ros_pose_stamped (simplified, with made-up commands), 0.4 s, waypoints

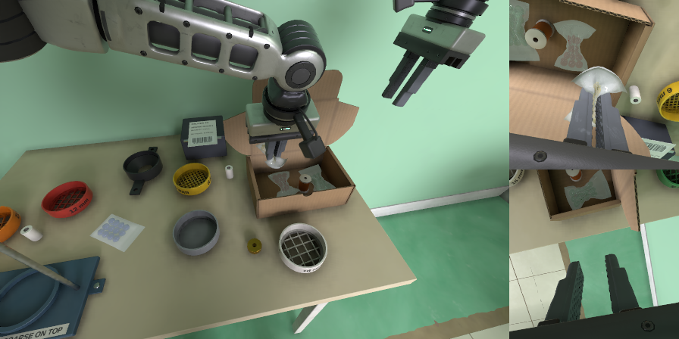R 522 -263 231, -5 22 -97, 98 20 -1, 24. L 455 -30 137, 27 6 -96, -21 98 0, 6. Base. Head 1 45. Camera 121 2 426, 70 1 -71, 2 -100 0
right_pose: {position: {x: 0.5217, y: -0.2632, z: 0.2315}, orientation: {x: -0.629, y: -0.769, z: -0.069, w: 0.091}}
right_gripper: {position: 0.0242}
left_pose: {position: {x: 0.4552, y: -0.0295, z: 0.1367}, orientation: {x: -0.102, y: 0.985, z: 0.016, w: 0.137}}
left_gripper: {position: 0.0058}
base: {forward: 0.0000, left: 0.0000, turn_left: 0.000}
head: {pan: 0.021, tilt: 0.789}

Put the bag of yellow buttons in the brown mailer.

right_pose: {position: {x: 0.5219, y: -0.2631, z: 0.2314}, orientation: {x: -0.629, y: -0.769, z: -0.069, w: 0.091}}
left_pose: {position: {x: 0.4630, y: -0.0275, z: 0.0903}, orientation: {x: -0.102, y: 0.985, z: 0.016, w: 0.139}}
left_gripper: {position: 0.0068}
base: {forward: -0.0001, left: 0.0000, turn_left: 0.000}
head: {pan: 0.023, tilt: 0.788}
